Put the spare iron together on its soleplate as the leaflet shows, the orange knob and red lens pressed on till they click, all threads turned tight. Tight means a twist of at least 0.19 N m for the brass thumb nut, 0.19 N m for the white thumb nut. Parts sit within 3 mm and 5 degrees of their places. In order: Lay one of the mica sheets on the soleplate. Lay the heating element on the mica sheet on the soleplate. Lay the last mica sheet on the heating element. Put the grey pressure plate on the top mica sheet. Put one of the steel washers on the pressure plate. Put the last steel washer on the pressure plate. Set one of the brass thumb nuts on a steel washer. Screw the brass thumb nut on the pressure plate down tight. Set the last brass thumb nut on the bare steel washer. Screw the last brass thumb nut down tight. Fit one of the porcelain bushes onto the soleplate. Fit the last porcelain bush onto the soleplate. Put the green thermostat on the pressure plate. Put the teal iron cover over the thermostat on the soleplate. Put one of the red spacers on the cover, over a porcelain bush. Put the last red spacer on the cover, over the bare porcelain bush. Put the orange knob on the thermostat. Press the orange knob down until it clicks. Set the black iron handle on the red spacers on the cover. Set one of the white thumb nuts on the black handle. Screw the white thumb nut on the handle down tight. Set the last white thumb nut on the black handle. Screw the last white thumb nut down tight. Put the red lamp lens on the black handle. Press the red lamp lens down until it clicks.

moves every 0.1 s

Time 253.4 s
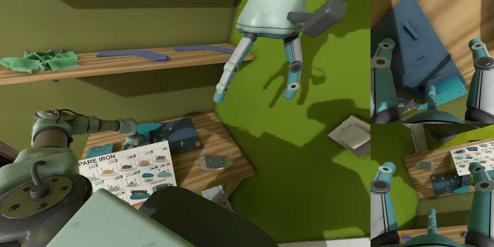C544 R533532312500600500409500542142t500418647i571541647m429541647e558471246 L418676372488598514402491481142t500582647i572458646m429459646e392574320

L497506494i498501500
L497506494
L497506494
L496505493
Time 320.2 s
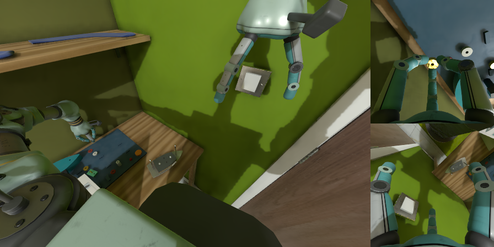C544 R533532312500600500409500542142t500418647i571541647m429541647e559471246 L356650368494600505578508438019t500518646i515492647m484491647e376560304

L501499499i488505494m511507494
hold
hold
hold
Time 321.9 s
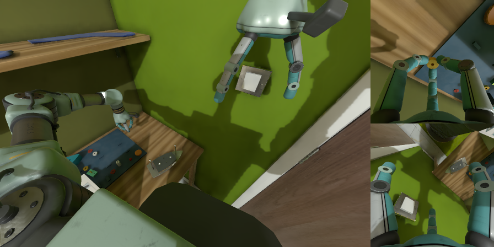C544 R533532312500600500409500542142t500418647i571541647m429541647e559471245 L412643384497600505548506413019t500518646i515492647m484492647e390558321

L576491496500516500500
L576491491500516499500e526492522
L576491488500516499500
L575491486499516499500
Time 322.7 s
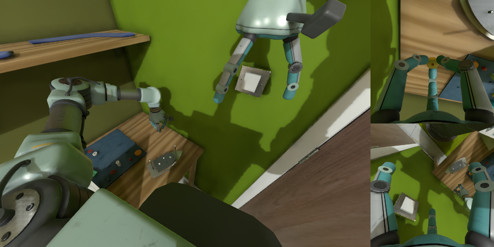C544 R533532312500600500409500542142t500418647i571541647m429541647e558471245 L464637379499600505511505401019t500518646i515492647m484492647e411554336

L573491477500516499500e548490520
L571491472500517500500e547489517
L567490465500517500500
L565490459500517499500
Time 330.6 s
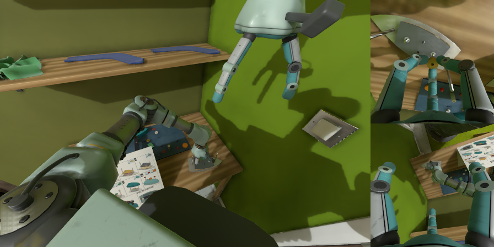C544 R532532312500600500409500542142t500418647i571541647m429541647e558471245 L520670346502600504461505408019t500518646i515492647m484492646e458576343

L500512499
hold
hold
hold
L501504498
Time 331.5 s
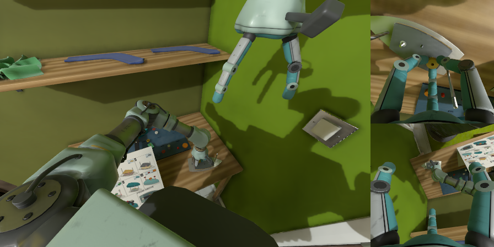C544 R532532312500600500409500542142t500418647i571541647m429541647e558471245 L521675346503600504460505408019t500518646i515492647m484492646e459580342

hold
hold
hold
L500501498
L500503498
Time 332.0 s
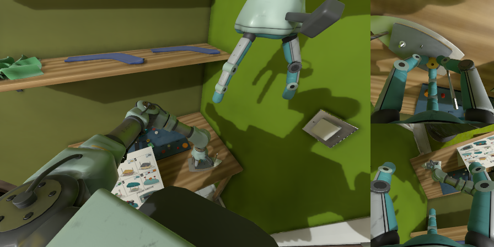C544 R532532312500600500409500542142t500418647i571541647m429541647e558471246 L521675346503600504460505408019t500518646i515492647m484492646e459581342

hold
hold
hold
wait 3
L501501499498503501500
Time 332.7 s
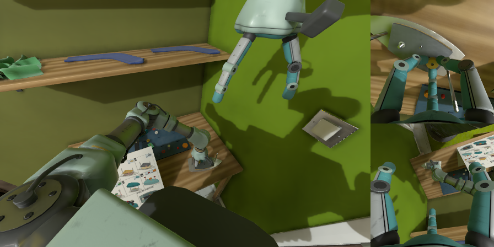C544 R532532312500600500409500542142t500418647i571541647m429541647e558471245 L521676346503600504460505408019t500518646i515491647m484491646e459581342

L501502499496508503500
L501502499496522503500
L501502499498536502500
L500502498499546501500i490507495m512505495
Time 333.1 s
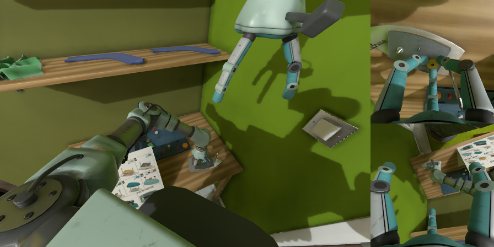C544 R532532312500600500409500542142t500418647i571541647m429541647e558471246 L521676346500600500441500419019t500518646i514491646m483492646e461582342

L500501498500547500500
L500501498500534500500
L500501499500518500500
hold
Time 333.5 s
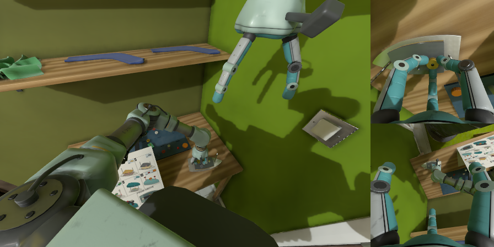C544 R532532312500600500409500542142t500418647i571541647m429541647e558471246 L521676346500600500413500452019t500518646i514491646m483492647e460582342

hold
hold
L501501499500497500500t500493497i492505496m509504496
L501499499500491500500t500498499i497502499m503501499
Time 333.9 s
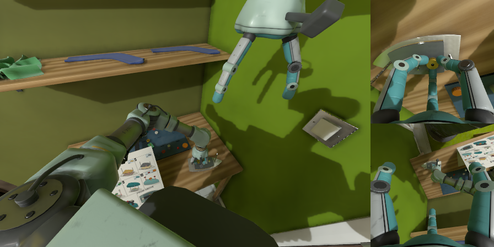C544 R532532312500600500409500542142t500418647i571541647m429541647e558471246 L521676346500600500413500451020t500518646i515492646m483492647e460583342

L500496498500471500500t500501500i501500500m499500500
L500493498500450500500t500502500i502498500m498499500
L500492499500435501500t500503500i502497500m497499500
L500492499500430501500t500503500i502498500
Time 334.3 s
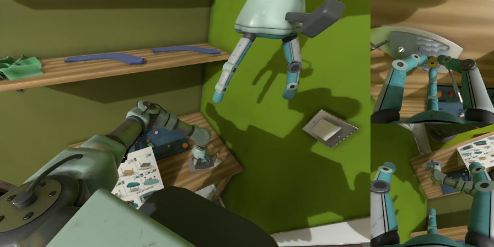C544 R532532312500600500409500542142t500418647i571541647m429541647e558471245 L521674346500600500454500411026t500521646i517490647m481490647e460581342

L500496499500428500500i503498500e505488503
L500499499500432500500m500499500e504491502
L500501499500452500500i502499500
L500501499500475500500
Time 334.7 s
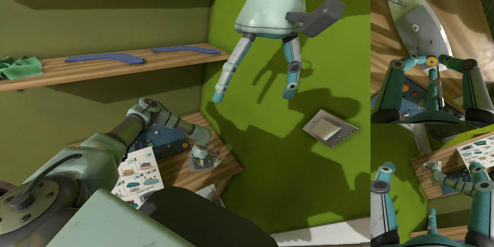C544 R532532312500600500409500542142t500418647i571541647m429541647e557471246 L521673346500600500523500403029t500522646i519488647m480489647e461578343

hold
Lt500501500
hold
Lt500493500i494504500m506503500
hold
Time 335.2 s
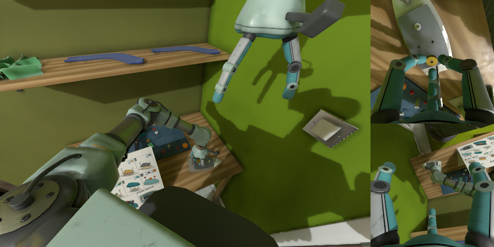C544 R532532312500600500409500542142t500418647i571541647m429541647e558471246 L521673346500600500526500404024t500519647i517490647m483490647e461578343

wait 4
Lm501500500
hold
hold
hold
L500500499
L499500499
L499503499
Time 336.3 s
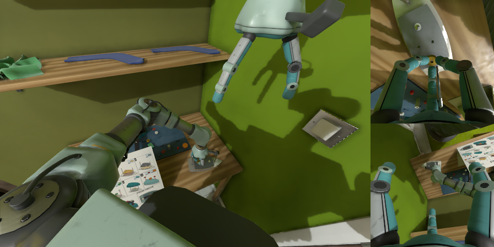C544 R532532312500600500409500542142t500418647i571541647m429541647e558471246 L520673346500600500526500404015t500516646i514492647m487492647e461578343

L499505499500504500500
L500506499500525500500
L500504499500549500500
L500504498500567500500
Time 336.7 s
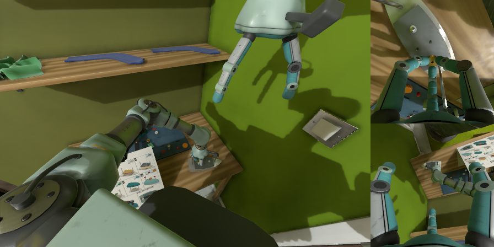C544 R532532312500600500409500542142t500418647i571541647m429541647e558471246 L520674346500600500503500400015t500516646i512492646m486493647e461579343

L500503498500573501500i502501501m501499499
L500503498500575500500i503502502
L499503498500572500500t500499501i504502502
L499503498500551500500i505503502m501499500
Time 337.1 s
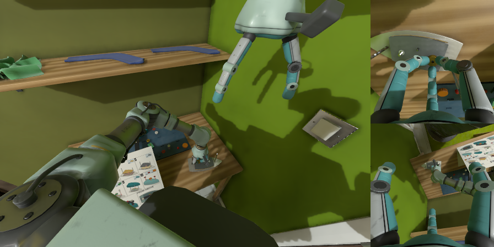C544 R532532312500600500409500542142t500418647i571541647m429541647e558471246 L521674346501600500426500433015t500516647i513492647m487492646e459581342

L499503498500527501500i506503502
hold
Lt500501499i497498498m499501501
Li492496496m499502501
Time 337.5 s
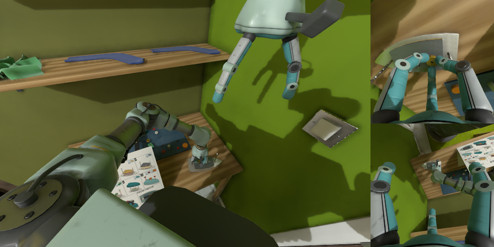C544 R532532312500600500409500542142t500418647i571541647m429541647e558471246 L520674346500600500412500452016t500515647i517494648m487492646e460581342

Lt500502498i490494494m498503501
L499500499i491495495
L499497498500496500500t500501500i496499499m497502502
L499497498500475500500t500499501i502503502e500492502
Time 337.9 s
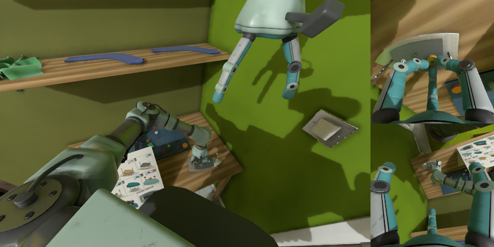C544 R532532312500600500409500542142t500418647i571541647m429541647e557471246 L520674346500600500412500452015t500517645i507488643m485494647e459581342

L500497498500451500500i506504504m500499500
L500499498500433500500m502498499
L501500498500427500500
L501501498500426500500i501501500m501499499
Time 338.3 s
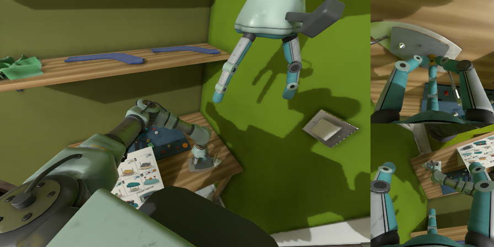C544 R532532312500600500409500542142t500418647i571541647m429541647e558471246 L520673346500600500461500408015t500515646i513492647m486493647e460579343

L500501499500429500500
L500503499500450500500
L500505499500478500500
L500506499500517500500e503502499
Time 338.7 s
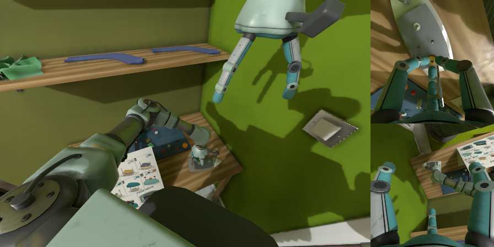C544 R532532312500600500409500542142t500418647i571541647m429541647e558471246 L520674346500600500525500403015t500515646i513492646m487492647e461579343

L500504499501548500500e503500500
L500503498501567500500i502500501e501501500
L500503498500574500500i504501502m501499500
L499502498500576501500t500500501i506501503
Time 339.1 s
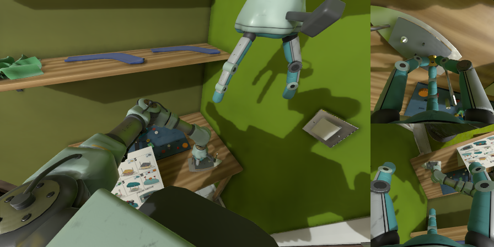C544 R532532312500600500409500542142t500418647i571541647m429541647e558471246 L521674346501600500462501408014t500515646i512492646m486493647e461579343

L499502498500572501500i508502503m502498500
L499500498500552500500i509502503
L500498498500523500500i507502502m500501500
L500497499500484500500t500500499i495499498m499501500
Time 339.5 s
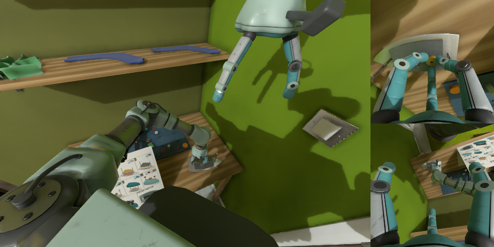C544 R532532312500600500409500542142t500418647i571541647m429541647e557471246 L520674346500600500413500450019t500515647i520494649m487491647e460580342

L501497499500453500500
L500499499500434500500
L500500498500427500500
L500501498500426501500
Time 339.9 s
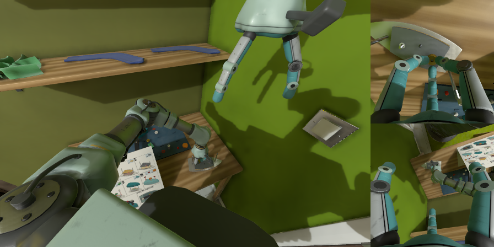C544 R532532312500600500409500542142t500418647i571541647m429541647e557471246 L520673346500600500461500408015t500515646i514492647m486493647e460578343

L501501498500429500500t500500501
L501503499500450500500
L500505499500478500500
L500505499500517500500
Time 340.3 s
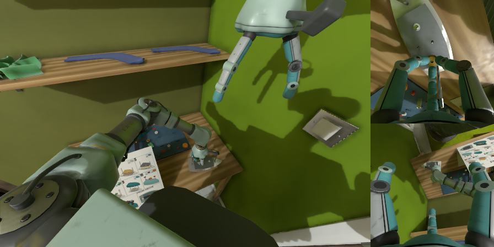C544 R532532312500600500409500542142t500418647i571541647m429541647e557471245 L520674346500600500525500403015t500515647i513492647m486493647e461578343

L500504499500547500500e501502499
L499503499500567500500t500500499m501499500
L499503499500574500500i502501501m502498500
L499503499500576500500m503497501
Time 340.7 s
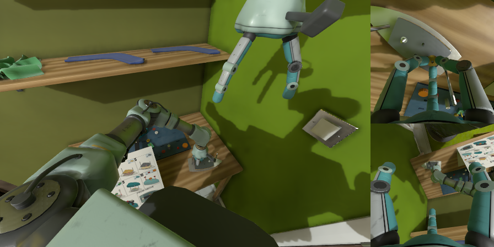C544 R532532312500600500409500542142t500418647i571541647m429541647e558471246 L521674346500600500462500408015t500515646i513492646m486493646e461579343

L499502499500572500500i503502502m504496501
L499500498500552500500i503503502
L499497498500524500500t500501501i503503501
L500497497500485500500t500500501i498500499m498503499
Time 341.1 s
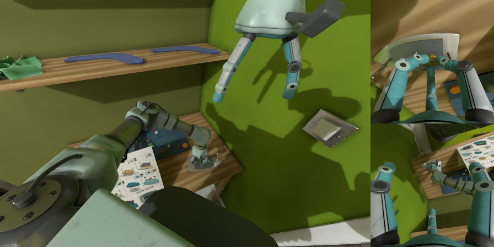C544 R532532312500600500409500542142t500418647i571541647m429541647e558471246 L520674346500600500413500450016t500516646i516493648m489489648e459580342

L500498498500453500500i496499497m495506498
L501499498500433500500i497498498m497504499e506492502
L501500499500427500500m499500500
L501500499500426501500i501500501
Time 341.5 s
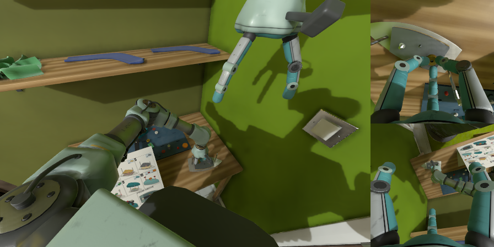C544 R532532312500600500409500542142t500418647i571541647m429541647e558471246 L520673346500600500461500408014t500515647i512492646m486494646e460578343

L500501499500429501500
L500503499500450500500
L500506499500478500500m501499500
L500506499500517500500
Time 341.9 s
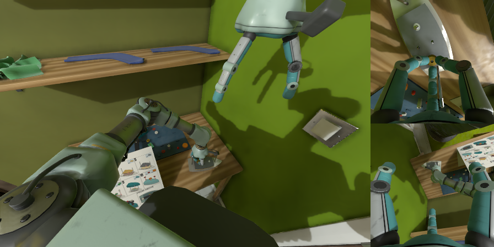C544 R532532312500600500409500542142t500418647i571541647m429541647e557471245 L520674346500600500524500403015t500515647i513492647m486493646e461578343

L500504499500547500500
L499503498500567500500t500500499i502500500
L499503499500574500500i503501501
L499503499500576500500i505502502m502499501e499503499
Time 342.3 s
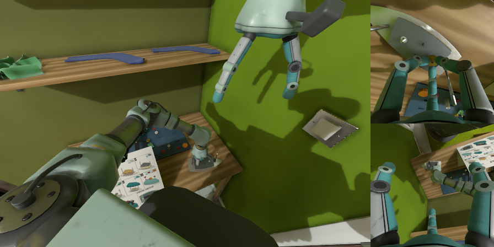C544 R532532312500600500409500542142t500418647i571541647m429541647e558471246 L520674346500600500462500408015t500515646i512491646m486492646e461580343

L500502498500572500500i505503502
L499500498500552500500i506503502
L500498498500524500500
L500497498500485500500
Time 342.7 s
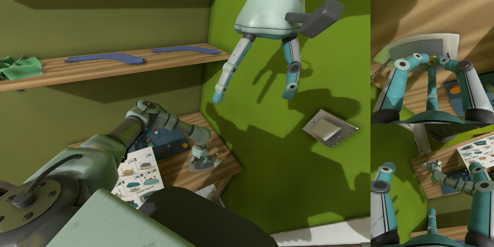C544 R532532312500600500409500542142t500418647i571541647m429541647e558471246 L520674346500600500413500450017t500515646i518494648m487492648e460580342

L501498498500453500500t500500501i495498499m500501499
L500499498500433501500i495497499
L500500498500427501500
L500500499500426500500m499500500
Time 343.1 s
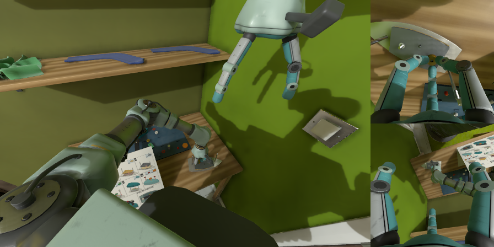C544 R532532312500600500409500542142t500418647i571541647m429541647e558471246 L520673346500600500461500408015t500516647i514492647m487493647e461579343

L501501499500429500500
L500503499500450500500
L500506499500478500500
L500505499501517500500
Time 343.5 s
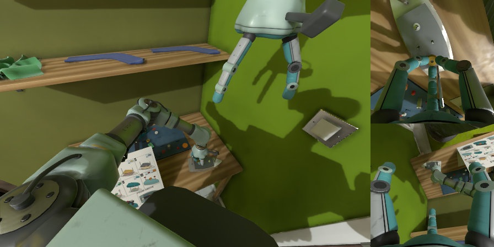C544 R532532312500600500409500542142t500418647i571541647m429541647e558471246 L520674346500600499524500403015t500516647i513492647m487493647e461578343

L500504499501547500500e501503499
L499503498500567500500t500500499i501501500m501498500e501501500
L499503498500574500500i502502500m502497500
L499503499500576500500i503503500m502496500
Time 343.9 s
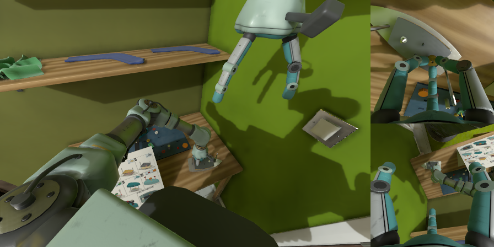C544 R532532312500600500409500542142t500418647i571541647m429541647e558471246 L520674346500600500462500408015t500516646i513491647m486493647e461579343

L500502499500572500500i503504500m502495500
L500500498500552501500t500499500i503504500
L500497498500524501500m500499500
L499497498500485500500
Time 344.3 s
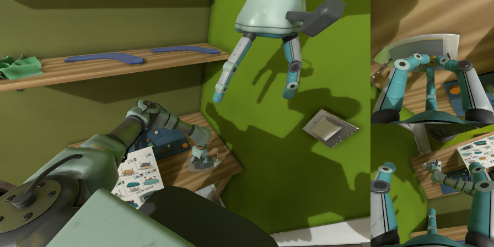C544 R532532312500600500409500542142t500418647i571541647m429541647e557471246 L520674346500600500413500450016t500515646i516495646m488489647e460580342

L500497499500453500500i497497500m498504500
L500499498500433500500t500501500
L501500498500427500500i498497500
L501501498500426500500
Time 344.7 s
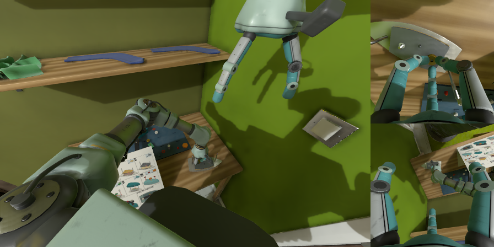C544 R532532312500600500409500542142t500418647i571541647m429541647e558471246 L520673346500600500461500408015t500515646i513492646m486492647e461578343

L501501499500429500500
L500503499500450500500
L500505499500478500500
L500505499500517500500
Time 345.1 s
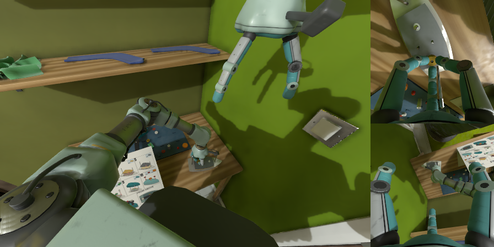C544 R532532312500600500409500542142t500418647i571541647m429541647e557471246 L520674346500600500524500403016t500516646i513492646m486492647e461578343

L500504499500547500500e502502499
L499503499501567500500m501499500
L499503499501574500500i502502501m502498500
L500503498500576500500t500499501i503503502m503497500
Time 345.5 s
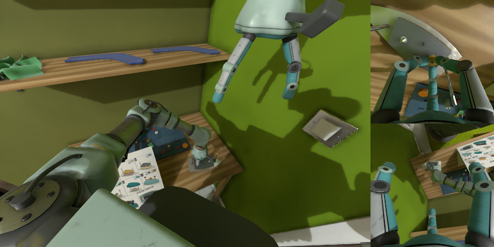C544 R532532312500600500409500542142t500418647i571541647m429541647e558471246 L520675346500600500462501408015t500516646i512491646m486493647e461579343

L500503498500572501500i504504503m504497500
L499503498500552501500t500498501i505504503
Lm501501500
hold
